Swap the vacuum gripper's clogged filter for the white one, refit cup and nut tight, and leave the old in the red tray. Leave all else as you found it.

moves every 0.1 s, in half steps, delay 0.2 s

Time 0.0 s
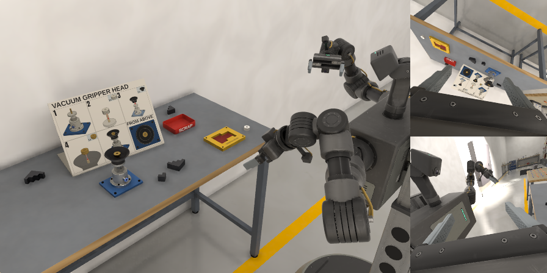C532 R620656616470507405405502531110e685702685 L540676500456573552438517423110e580663415

hold
R500496500 L500496500
R500484500e500484500 L500484500e500484500
R500468500e500468500 L500468500e500468500
R502452499e500452500 L502452499e502452499
R502442499e498444501 L502440499e504442501
R502440499e496444501 L500438500e504440501
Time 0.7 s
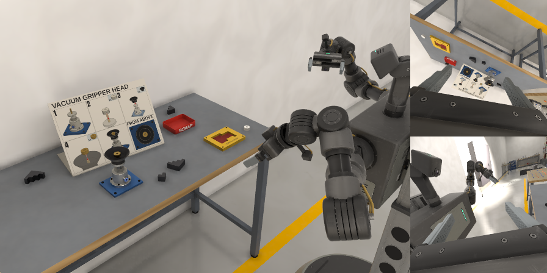C532 R620653616470507405405502531110e685699685 L540673500456573552438517423110e581660415

R500446500e498448501 L500446500e501448502
R500454500e500454500 L500456500e500456500
R498456501e500456500 L500458500e497458499
R500454500e500454500 L500454500e500454500
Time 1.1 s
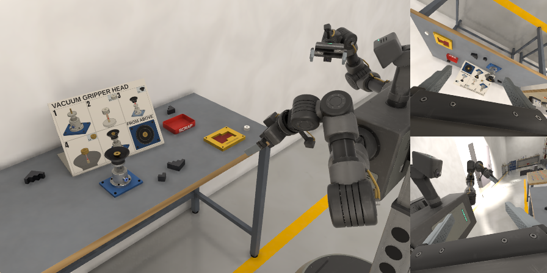C532 R620643616470507405405502531110e685689685 L540662500456573552438517423110e581650416

R500454500e500454500 L500454500e498454501
R500456500e500456500 L500456500e500456500
R500460500e502458499 L500460500e497460499
R500474500e504470499 L500474500e495472497
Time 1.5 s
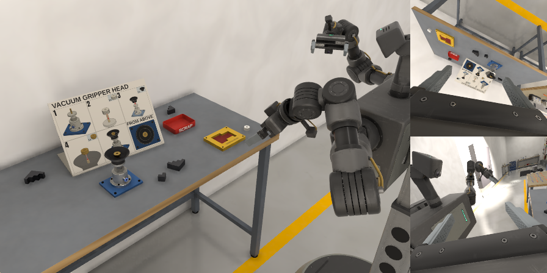C532 R620634616470507405405502531110e685680685 L540654500456573552438517423110e581641416

L500488500
hold
hold
hold
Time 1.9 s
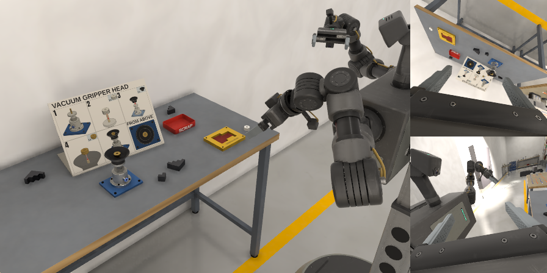C532 R620629616470507405405502531110e685674685 L540649500456573552438517423110e580636415

hold
hold
B500500504
B500500511
B500500520
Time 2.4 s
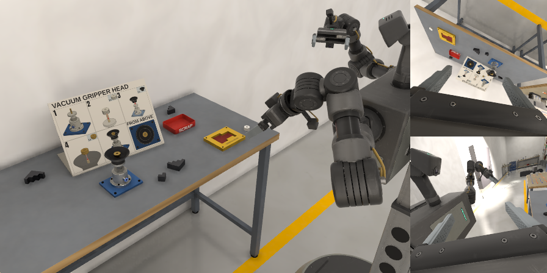C532 R620629616470507405405502531110e685675685 L540649500456573552438517423110e580636415

B500500528
R499498498 L501500497 B500500536
B500500544
L501500497 B500500552
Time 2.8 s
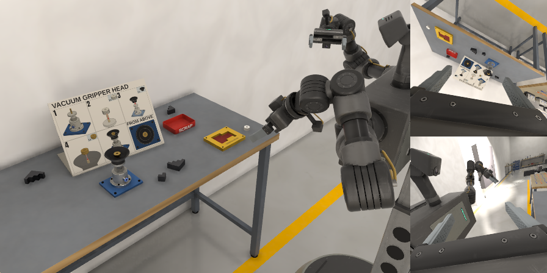C532 R616629613474507404403502526110e678675685 L542649493453573550442517420110e587636411

R499500498 B500500559
B500500564
B500500570
L501500497 B500500575
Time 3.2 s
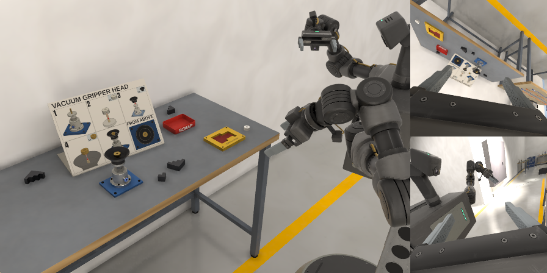C532 R605629605488507401401502512110e656674685 L549649475447573542454517413110e605636400

B500500578
B500500582
B500500584
B500500586
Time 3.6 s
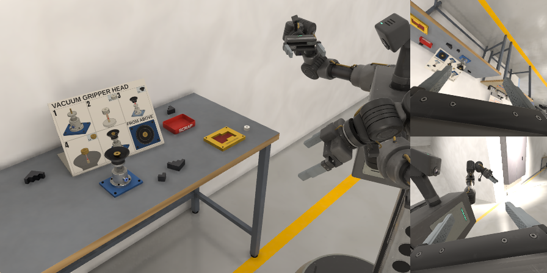C532 R592629589510507401400502490110e625674679 L565649451439573530473517405110e636636390

B500500587
B500500588
B500500588
B500500586
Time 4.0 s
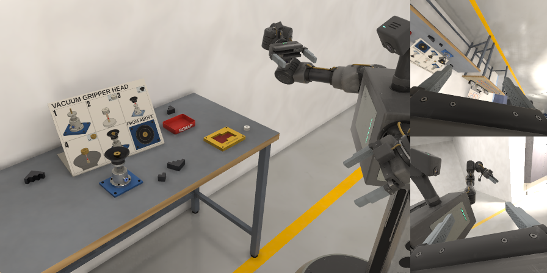C532 R581629569534507406406502467110e591674664 L589649428434573515497517401110e672636386

B500500582
B500500578
B500500572
B500500568
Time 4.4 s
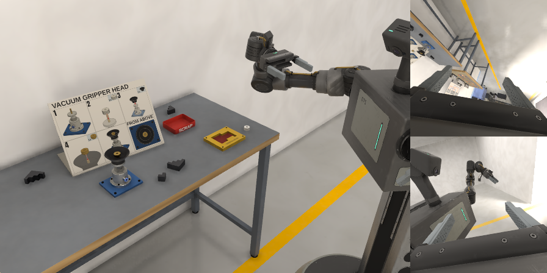C532 R576629546556507417417502444110e562674640 L617649411432573498521517404110e708636391

B500500562
B500500556
L498498501 B500500549
B500500540
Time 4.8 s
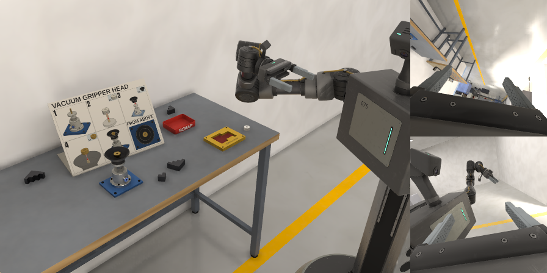C532 R575629527571507430430502429110e543674617 L643649403434573484540517410110e736636402

R499500503 B500500533
B500500525
L498500501 B500500516
R499500503 B500500508
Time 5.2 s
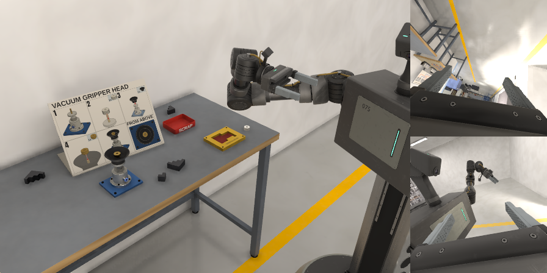C532 R577629516579507439439502421110e534674601 L659648401436573476551517416110e752636411

B503500502
B510500500
B520500499
L493502498 B529500500
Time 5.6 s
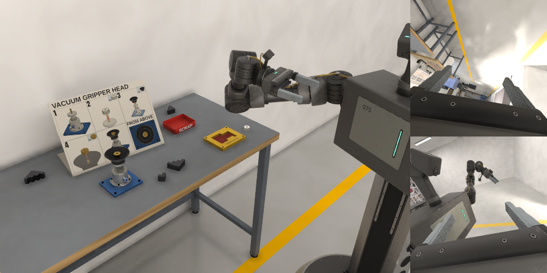C532 R578629513581507442441502419110e532675597 L663648401437573474553517417110e756636413

B538500500
B545500500
B552500500
B558500500
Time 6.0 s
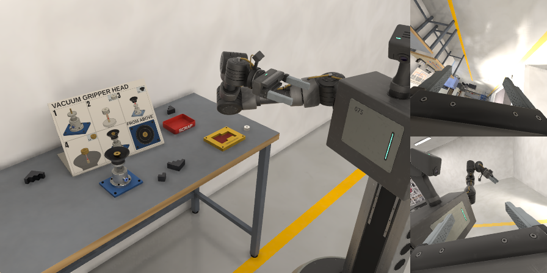C532 R568629508581507442441502419110e522675592 L653648396437573474553517417110e746636408

R497500499 B564500501
B568500501
B571500501
B574500501
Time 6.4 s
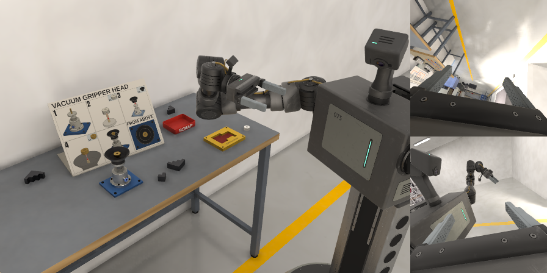C532 R547629498581507442441502419110e501675581 L632648386437573474553517417110e724636398

B574500501
B573500501
B572500500
B570500501
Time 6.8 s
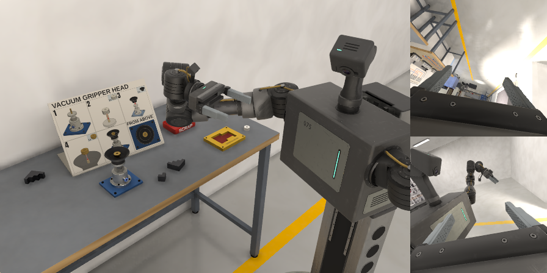C532 R520629484581507442442502419110e474674568 L605649372437573474554517417110e698636385

B564500501
B560500501
B555500500
B546500500
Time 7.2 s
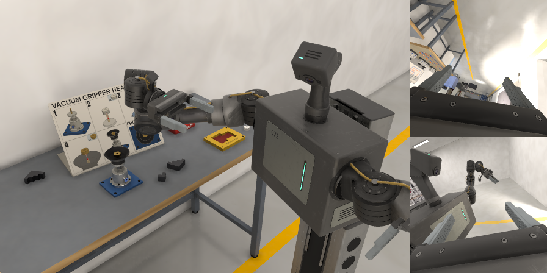C532 R493629471581507442442502419110e448674555 L579649359437573474554517417110e673636372

B539500500
B531500500
B522500500
B512500500
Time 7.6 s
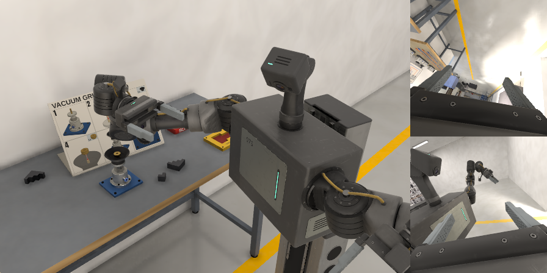C532 R475629462581507442442502419110e430674546 L561649350437573474554517418110e655635363

B505500499
B501500494
B499500485
B499500474
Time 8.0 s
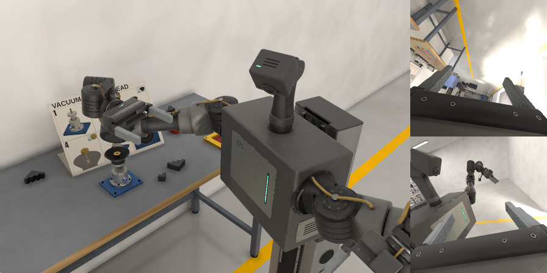C532 R470629459581507442442502419110e424674543 L556649348437573474554517417110e649635361

L496500499 B500500465
B500500457
R499500503 L496500501 B500500449
B500500442
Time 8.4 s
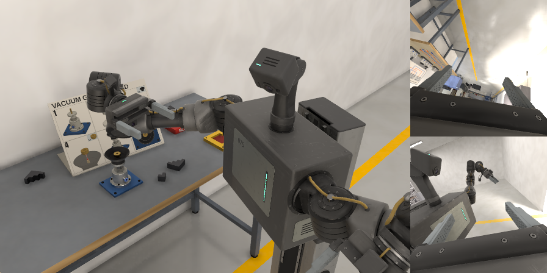C532 R469629465577507437437502423110e429674552 L548649348435573478548517414110e641636355

B500500436
B500500429
R499500503 B500500425
L498500501 B500500418
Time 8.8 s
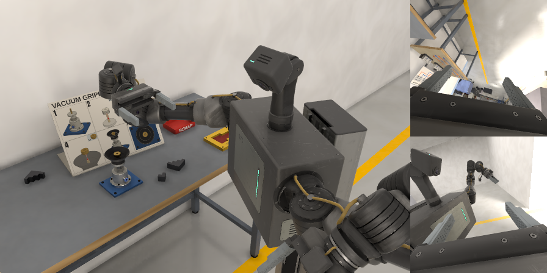C532 R468629481566507425425502434110e442674572 L526649353433573489534517407110e619635344

B500500416
B500500415
B500500416
B500500414
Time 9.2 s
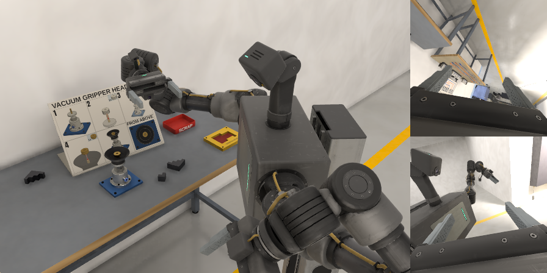C532 R470629503547507412412502453110e466674598 L497649364432573504512517402110e586635335

B500500414
B500500418
B500500422
B500500425
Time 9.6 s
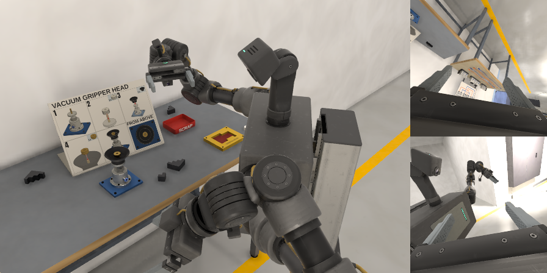C532 R478629525524507403403502476110e497674618 L470649384435573521488517402110e549635333

B500500431
B500500438
B500500443
B500500452
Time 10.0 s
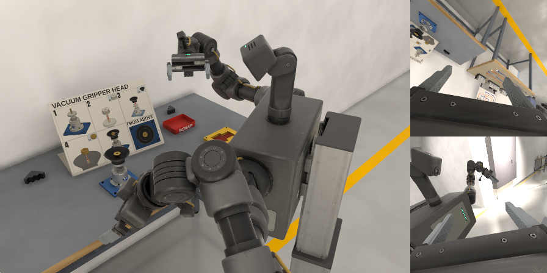C532 R489629542503507400400502497110e527674629 L451649406441573534467517407110e518635339

L501500497 B500500459
R499500498 B500500469
B500500478
L501500497 B500500487
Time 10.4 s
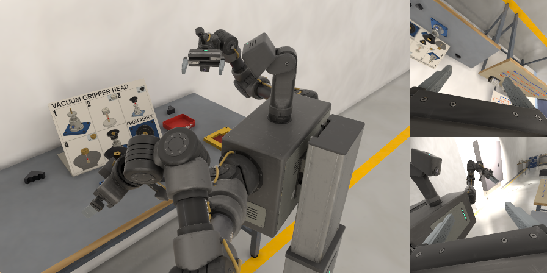C532 R498629552488507401401502512110e549674632 L441649423447573542454517413110e497635347

R499500498 L501500497
hold
R499500498
hold
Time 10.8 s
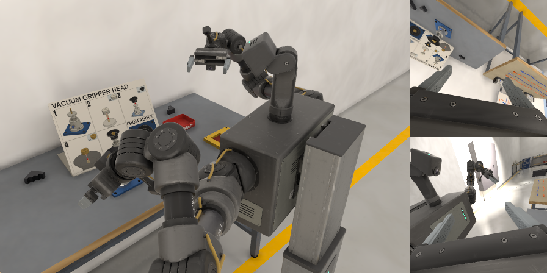C532 R501629555484507402401502516110e556675632 L439649428449573545450517415110e491636350

hold
hold
hold
L499500503500502500500
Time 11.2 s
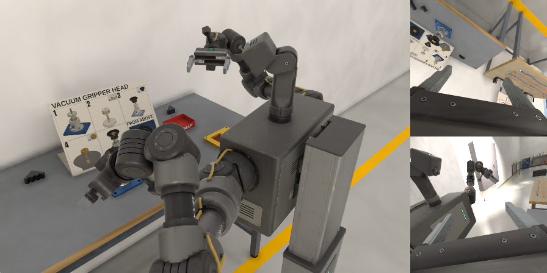C532 R501629554484507402401502516110e556675632 L439649428449573545450517415110e492636350

L496502508501506497500
L492506513503510497500
L486510521505516496500
L482512529506520494500
L479514538508526493500
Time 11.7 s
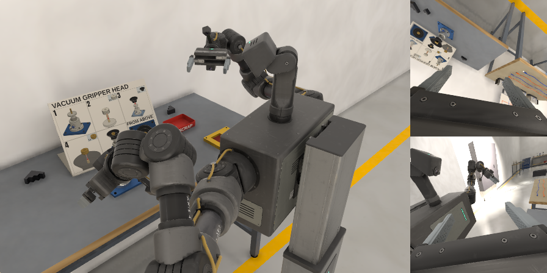C532 R501629554484507402401502516110e555675632 L438649429452573548447519418110e490636350

L477514545510530493500
L473516555510536493500
L470518564510540493500e415534529
L469522575510544493500e401538540
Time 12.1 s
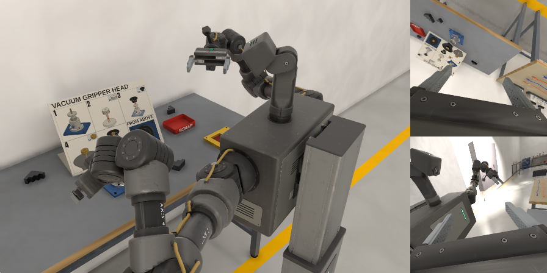C532 R501629554484507402401502516110e555675632 L434652437464572559434526429110e479642352

L468524584511548494500e394540550
L469526596511550494500e393534561
L473528605510552497500
L478530616510554497500e392526584
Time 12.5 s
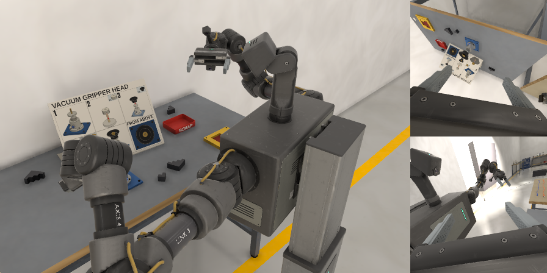C532 R501629554484507402401502516110e555674632 L428656451488569571418533454110e462649359

L483532625508556499500e393520599
L488536634507558502500e399506612
L496540640504558505500e400500622
L505544641502556508500e414490632
